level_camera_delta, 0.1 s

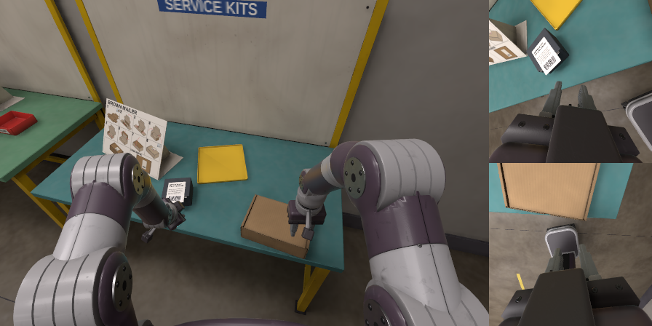R 169 654 374, 0 100 -1, 100 0 -1, 34. L -243 727 487, -4 81 58, 65 47 -60, 34. Base. Camera 894, 0 70 71, 100 0 0

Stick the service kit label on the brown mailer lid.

R500500500500500500500 L478501516525523525500 B500500500
